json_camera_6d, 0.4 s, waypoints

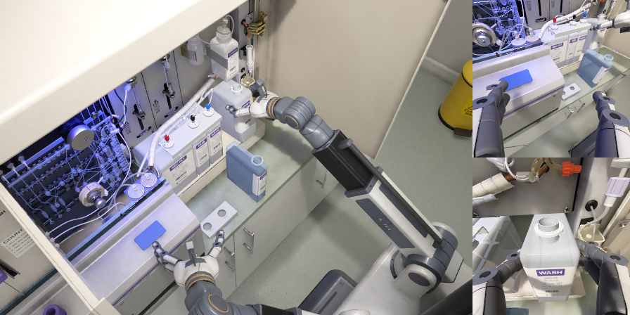R 12 -173 1271, -61 -24 75, 70 -60 38, 66, tips 0 -43 145, 12 40 147, -12 40 146. L -108 196 969, -24 -35 90, 96 -20 18, 126, tips 0 75 145, 12 -74 147, -12 -74 147. Camera 1208, -1 -56 -83
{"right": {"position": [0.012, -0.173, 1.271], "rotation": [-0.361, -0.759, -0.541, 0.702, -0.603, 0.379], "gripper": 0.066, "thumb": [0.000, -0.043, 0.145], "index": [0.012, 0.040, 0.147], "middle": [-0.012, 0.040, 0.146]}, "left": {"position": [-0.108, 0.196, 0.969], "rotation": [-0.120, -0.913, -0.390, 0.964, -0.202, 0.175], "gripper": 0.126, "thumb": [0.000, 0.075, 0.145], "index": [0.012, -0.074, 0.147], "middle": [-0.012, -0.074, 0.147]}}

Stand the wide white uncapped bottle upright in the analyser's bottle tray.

{"right": {"position": [0.013, -0.167, 1.283], "rotation": [-0.325, -0.746, -0.581, 0.702, -0.602, 0.380], "gripper": 0.052, "thumb": [0.000, -0.003, 0.133], "index": [0.012, 0.006, 0.138], "middle": [-0.012, 0.006, 0.138]}, "left": {"position": [-0.108, 0.196, 0.969], "rotation": [-0.120, -0.913, -0.389, 0.964, -0.202, 0.175], "gripper": 0.126, "thumb": [0.000, 0.075, 0.145], "index": [0.012, -0.074, 0.147], "middle": [-0.012, -0.074, 0.147]}}
